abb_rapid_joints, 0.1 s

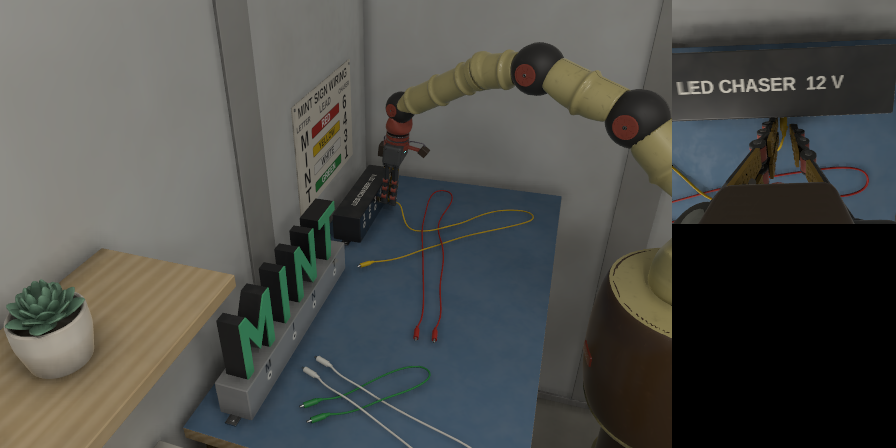R joints 37 51 14 55 3 54 -27, 679 -479 55, 10 -3 -99, -21 -98 0, 18. Torso joints 259. Base. Camera 571 1056 909, 15 -84 -52, -99 -15 -4
MoveAbsJ [37.3,51.1,13.6,55.5,3.0,53.8,-27.0], vmax, fine, tool0;
g_MoveTo 17.8;
Set_torso [259.0];
Set_base [0.0,0.0,0.0];

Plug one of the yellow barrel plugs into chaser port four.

g_MoveTo 25.6;
Set_base [0.1,0.0,0.0];
